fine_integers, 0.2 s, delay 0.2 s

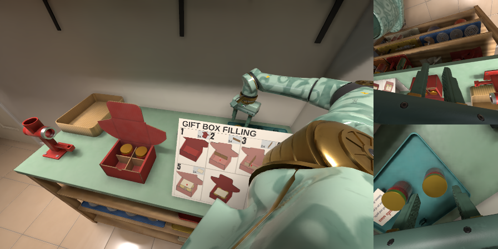R 290 -634 117, 1 -1 -100, 100 0 1, 57. L 521 255 237, 2 -39 -92, 100 0 2, 24. Base. Head -48 42. Camera 122 -62 581, 50 -55 -67, -74 -67 0
29020,-63359,11684,22143,22174,3,5695,52060,25480,23713,19896,19898,-3847,2397,0,0,0,-8387,7322

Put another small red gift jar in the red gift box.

29996,-63424,11617,22049,22268,8,5695,52064,25465,23709,19896,19897,-3852,2397,1,369,-93,-8384,7323
